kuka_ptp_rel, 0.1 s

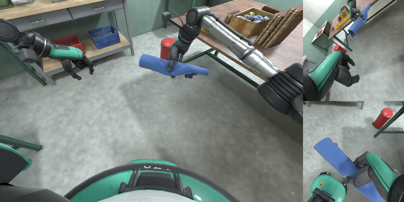R joints 73 23 -62 71 73 -86 43, 551 -48 154, -52 23 -82, 85 13 -51, 23, tips 19 19 125, 21 61 127, 4 53 126, -12 53 121, -28 51 110. L joints 30 84 -25 114 99 -58 -23, 444 303 193, -1 0 -100, -70 72 0, 20, tips 15 -22 124, 16 -72 125, 6 -43 74, -10 -41 66, -21 -39 60. Torso joints 284. Base. Head 4 52. Camera 110 5 526, 55 4 -83, 6 -100 -1

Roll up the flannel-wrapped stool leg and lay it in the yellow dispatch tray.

R: PTP_REL {A1 -0.02, A2 0.06, A3 0.02, A4 0.03, A5 0.02, A6 0.01, A7 -0.03}
R: GRIP(8.0)
L: PTP_REL {A1 0.05, A2 -0.06, A3 0.00, A4 0.05, A5 -0.10, A6 -0.06, A7 0.10}
L: GRIP(20.4)
SET_base({forward 5.4, left -1.4, turn_left -0.08})
